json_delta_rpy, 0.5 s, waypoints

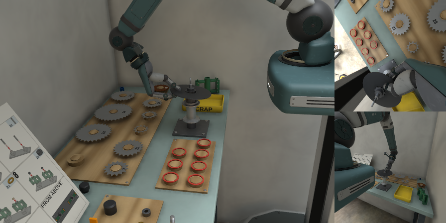R 426 10 136, -94 -16 -29, 26 20 -95, 0, tips 17 41 123, 26 53 125, 5 51 125. Base. Camera 225 951 533, 22 -87 -44, -97 -22 -5

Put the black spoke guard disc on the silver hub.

{"arm": {"position": {"x": -1.2, "y": -1.0, "z": -5.2}, "rotation": {"roll": 0.0, "pitch": 0.4, "yaw": 0.0}, "thumb": {"thumb_x": 1.1, "thumb_y": 23.2, "thumb_z": -11.0}, "index": {"index_x": -5.9, "index_y": -12.7, "index_z": -5.9}, "middle": {"middle_x": 0.2, "middle_y": -13.1, "middle_z": -7.4}}}
